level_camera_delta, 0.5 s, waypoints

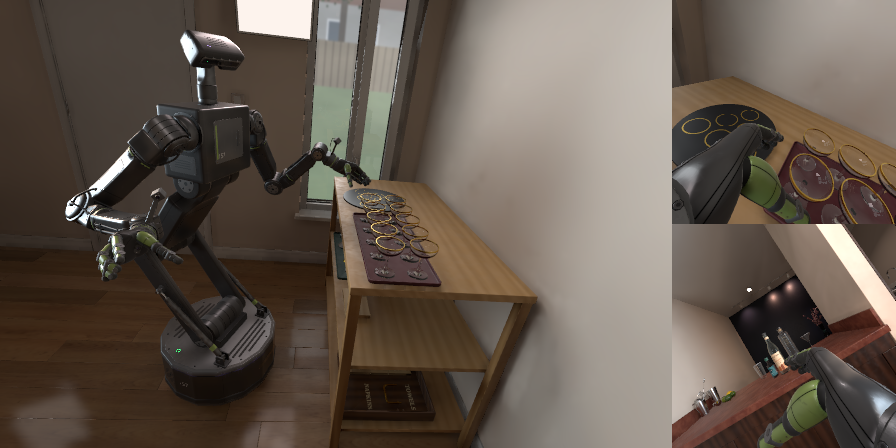R -330 355 529, 81 12 -58, -49 -40 -77, 96, tips 15 -12 123, 21 106 124, 4 106 125, -13 107 122, -28 104 102. L 143 407 1338, 55 63 -55, -71 0 -70, 96, tips 15 12 123, 21 -106 124, 4 -106 125, -13 -107 122, -28 -104 102. Base. Camera 1386, 4 42 91, 100 -9 0

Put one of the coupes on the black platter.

R500500500 L547549454 B500500500
